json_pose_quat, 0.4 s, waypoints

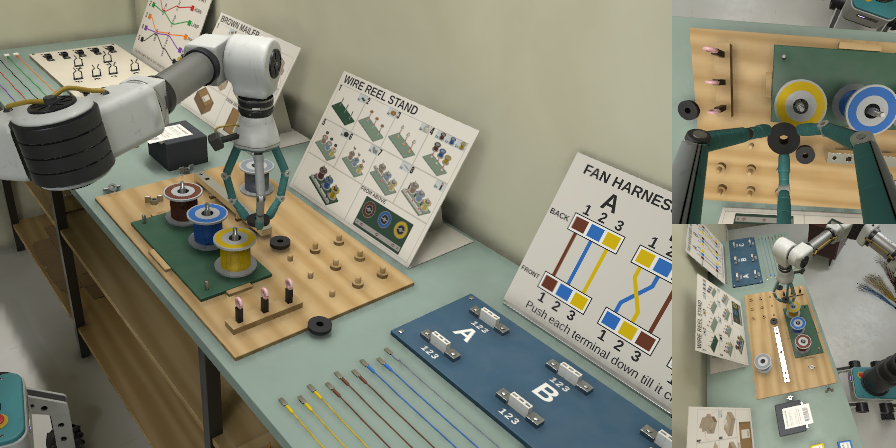R 625 -284 130, 1 0 -100, 23 97 0, 36, tips 0 -24 198, 21 12 199, -21 12 199. Base. Camera 295 -1312 747, 37 78 -50, 91 -40 5
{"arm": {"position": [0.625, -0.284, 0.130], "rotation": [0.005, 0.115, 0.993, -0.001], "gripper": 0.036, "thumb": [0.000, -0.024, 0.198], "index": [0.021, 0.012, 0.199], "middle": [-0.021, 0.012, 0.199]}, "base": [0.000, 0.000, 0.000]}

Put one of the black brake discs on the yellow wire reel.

{"arm": {"position": [0.596, -0.267, 0.151], "rotation": [0.000, 0.114, 0.993, 0.000], "gripper": 0.020, "thumb": [0.000, -0.015, 0.196], "index": [0.006, 0.003, 0.194], "middle": [-0.006, 0.004, 0.194]}}
